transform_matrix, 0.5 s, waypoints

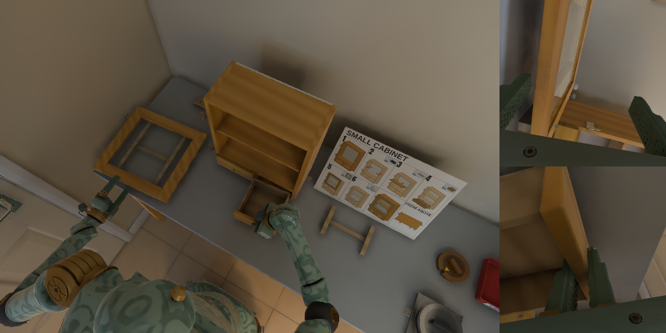R 459 -10 78, -6 45 -89, -100 -9 2, 12. L 321 514 78, 99 9 -13, 13 1 99, 103. Base. Camera 207 -136 1181, 36 21 -91, 50 -86 -1
right matrix: 0.071 -0.996 -0.058 0.459 -0.889 -0.089 0.448 -0.010 -0.452 0.019 -0.892 0.078; gripper: 0.012
left matrix: -0.087 0.130 0.988 0.321 0.996 0.011 0.087 0.514 0.001 0.991 -0.131 0.078; gripper: 0.103
base: 0.000 0.000 0.000

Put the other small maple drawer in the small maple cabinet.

right matrix: 0.073 -0.996 -0.052 0.469 -0.889 -0.088 0.449 -0.014 -0.452 0.014 -0.892 0.079; gripper: 0.000
left matrix: -0.087 0.130 0.988 0.321 0.996 0.011 0.087 0.514 0.001 0.991 -0.130 0.078
